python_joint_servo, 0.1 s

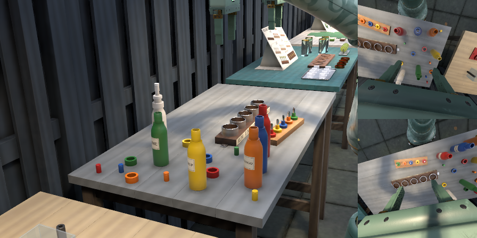R joints 129 33 -103 95 -99 116 -159, 439 -151 423, 0 0 -100, -1 100 0, 70. L joints 129 32 -108 85 158 -116 88, 483 183 423, 1 0 -100, -1 100 0, 80. Torso joints 418. Base. Camera -9 1301 593, 48 -81 -32, -87 -50 -5
right.servo_j([2.253, 0.568, -1.796, 1.653, -1.726, 2.030, -2.782])
right.gripper.move(0.070)
left.servo_j([2.259, 0.563, -1.891, 1.485, 2.753, -2.018, 1.535])
left.gripper.move(0.080)
torso.move(0.418)
base.move(0.000, 0.000, 0.000)

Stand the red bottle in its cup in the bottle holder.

right.servo_j([2.201, 0.532, -1.773, 1.684, -1.728, 1.976, -2.721])
right.gripper.move(0.054)
left.servo_j([2.243, 0.626, -1.895, 1.583, 2.673, -1.951, 1.564])
left.gripper.move(0.054)
